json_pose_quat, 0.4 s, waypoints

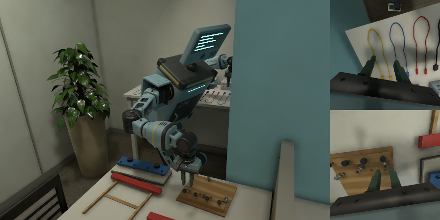R 525 -508 816, -1 0 -100, -93 -37 0, 24. L 114 522 931, -1 1 -100, -99 13 1, 50. Base. Camera 1120 -1198 1547, -67 64 -38, 71 71 -5
{"right": {"position": [0.525, -0.508, 0.816], "rotation": [0.001, 0.828, -0.561, -0.003], "gripper": 0.024}, "left": {"position": [0.114, 0.522, 0.931], "rotation": [0.001, 0.658, -0.753, -0.005], "gripper": 0.050}, "base": [0.000, 0.000, 0.000]}

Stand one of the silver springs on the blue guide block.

{"right": {"position": [0.525, -0.509, 0.779], "rotation": [0.000, 0.828, -0.561, -0.003]}, "left": {"position": [0.114, 0.521, 0.931]}}
